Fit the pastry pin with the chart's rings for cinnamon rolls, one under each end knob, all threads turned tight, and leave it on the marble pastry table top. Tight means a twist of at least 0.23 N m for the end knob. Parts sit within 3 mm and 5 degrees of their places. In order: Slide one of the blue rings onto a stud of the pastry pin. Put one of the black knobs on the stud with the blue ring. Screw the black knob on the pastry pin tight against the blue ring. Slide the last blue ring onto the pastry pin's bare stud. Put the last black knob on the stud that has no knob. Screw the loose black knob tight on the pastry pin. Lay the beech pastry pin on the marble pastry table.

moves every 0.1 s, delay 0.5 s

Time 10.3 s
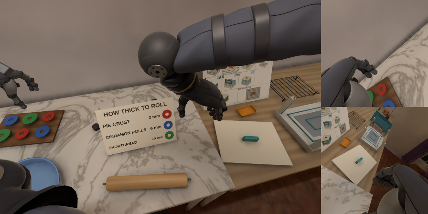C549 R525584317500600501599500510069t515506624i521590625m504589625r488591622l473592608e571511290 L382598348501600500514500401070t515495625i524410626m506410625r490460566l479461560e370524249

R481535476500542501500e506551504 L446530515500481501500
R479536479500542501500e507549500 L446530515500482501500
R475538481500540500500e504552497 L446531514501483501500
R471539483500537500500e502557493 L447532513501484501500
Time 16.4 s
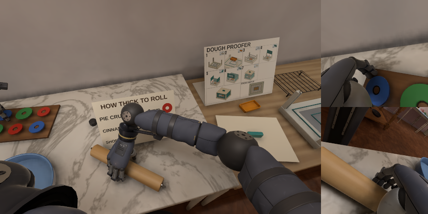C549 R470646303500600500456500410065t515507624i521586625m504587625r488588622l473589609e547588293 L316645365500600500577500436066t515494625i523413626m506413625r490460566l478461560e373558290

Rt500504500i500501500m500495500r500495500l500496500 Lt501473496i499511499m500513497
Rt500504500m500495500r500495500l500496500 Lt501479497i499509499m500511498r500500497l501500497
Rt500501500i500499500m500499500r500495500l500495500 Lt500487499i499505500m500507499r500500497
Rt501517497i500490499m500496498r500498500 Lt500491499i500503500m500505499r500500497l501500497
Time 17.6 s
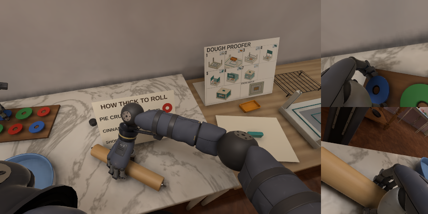C549 R470646303500600500456500410042t515518624i521575625m504575625r487576622l473574609e547588292 L316645365500600500577500436056t515488625i524418626m507418625r491460559l479461554e373558290

Lt500490499i500505499m500507499l500499498
Lt500493499i500504499m500506499
R501499500 Lt500495500i500502500m500505500
Lt500496500i500501500m500504499r500500501l501501501
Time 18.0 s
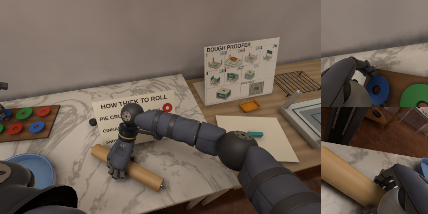C549 R470646303500600500457500410041t516518624i520575625m504575625r487575622l472574609e547588292 L316645365500600500577500436056t515488624i524418626m507418625r490458559l479459553e373558290

Rt502542484l501497500 Lt500496500r500501502l501501502
Lt500497500i499500500m500503499r500501503l501501503
Lr500501503l500501503
R500496500 L501498499r500501503
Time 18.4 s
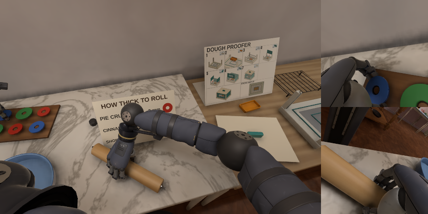C549 R470646303500600500456500410041t516519624i520575625m504575625r487575621l472573609e547588293 L316645365500600500577500436055t515488624i524419625m507418625r490458557l478458551e373558290

R500490500e500491500 L501491499t500494500i500501500e500491500
R500481500t501542484r501494499e500482500 L500482500t500492500i500502500m500504500r500500499e501483501
R501476499e501477500 L499476499l500499499e500478501
R501475499e501477500 L501477499r500499498l500499498e500478500
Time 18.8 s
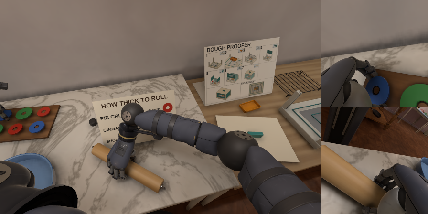C549 R470646303500600500456500410041t516519624i520575625m504575625r487575621l473573609e547588292 L316645365500600500577500436056t515489624i523418625m506419625r490459560l479460554e373558290

R500480499e500481500 L501481499t500495499i500502500e500482501
R500489499e500490500 L501490500t500496499m500504499e501490501
Rt499542484r501494499 Lt500496500i500501500r500500501l501501501
Lt500497500
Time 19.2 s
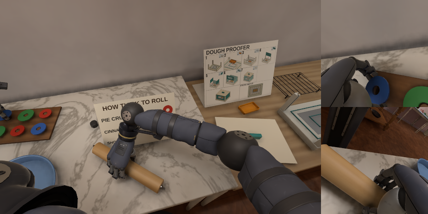C549 R470645303500600500456500410041t517518624i520575625m504574625r487575621l473572610e547588292 L316645365500600500577500436055t515488625i523418625m507418626r490459561l478460555e373558290

R500498500 Lm500503500r500500502l501501502
Lt500495500
hold
R500495500 L500495499
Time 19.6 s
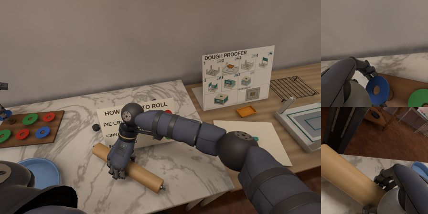C549 R470646303500600500456500410041t517518624i520575625m504574625r487575621l473572610e547588293 L316645365500600500577500436056t515489624i524418625m506418625r490458559l478459554e373558290

R500490500 L500489499
R505481500500500501500 L510482499500501499500t500496500
R512474500501500502500t498542484 L523477498500502498500
R525470501501500504500 L539474497501503496500m500504499
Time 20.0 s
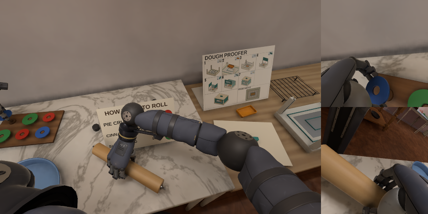C549 R470645303500600500456500410041t516518624i520575625m504575625r488575622l473572610e547588292 L316645365500600500577500436056t515489624i524418625m506418626r490459562l479460556e373558290

R539469503501500505500 L552473496502503494500t500495500
R550472506502500505500e555485502 L560475496502504493500
R554475508502500506500e559481498 L563477497501504492500t500494500r500500499l500499499
R554478510501500507500 L562479498502505491500
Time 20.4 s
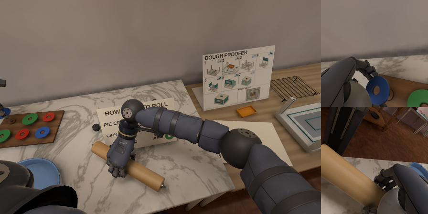C549 R472640303499600500456500410041t516518624i520575625m504575625r488575622l473572610e549587293 L319640365501600500576499435056t515489624i524418625m506418626r490459562l479460556e372555287

R554480512501500507500 L561481498502505491500i500502500
R554482514502500507500 L562482497502505491500r499500499l500500499
R554483517503500507500 L562482497503505490500
R552485519502504507500 L562482497503506490500e499497490
